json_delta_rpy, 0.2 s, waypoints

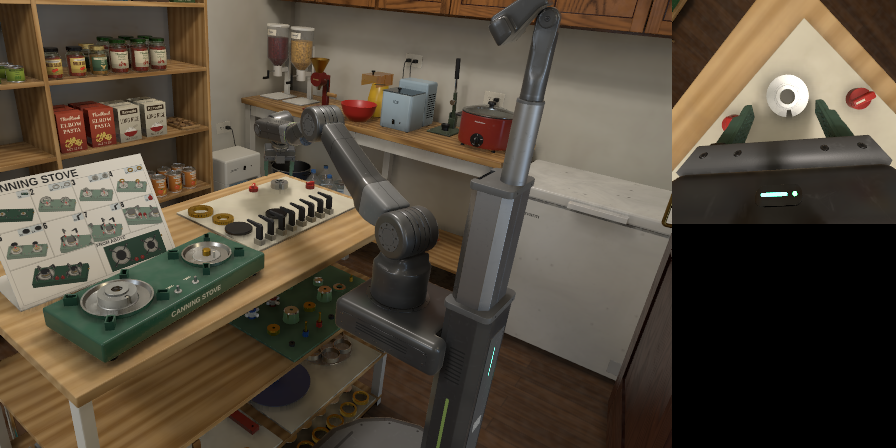R 818 -323 76, 26 -22 -94, -65 -76 0, 82. Base. Camera -493 1019 732, 55 -72 -42, -78 -63 7

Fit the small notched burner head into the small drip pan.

{"arm": {"position": {"x": 6.2, "y": -15.4, "z": -13.4}, "rotation": {"roll": -0.3, "pitch": -0.5, "yaw": 1.0}}}
